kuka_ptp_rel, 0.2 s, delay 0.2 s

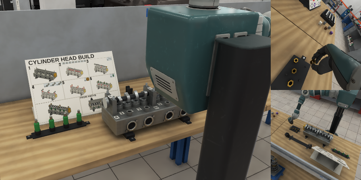R joints 80 66 -119 67 -121 60 -68, 492 -608 81, 1 1 -100, 1 -100 -1, 8, tips 14 32 124, 24 58 126, 6 51 124, -10 41 58, -21 41 53. Torso joints 847. Base. Camera -425 442 640, 79 -45 -42, -48 -88 3

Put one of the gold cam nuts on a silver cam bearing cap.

PTP_REL {A1 5.24, A2 5.42, A3 2.12, A4 9.44, A5 -3.61, A6 3.73, A7 -5.85}
GRIP(0.0)
SET_ring({ring_x -0.9, ring_y 1.0, ring_z -1.2})
SET_little({little_x -0.3, little_y 0.9, little_z -0.6})
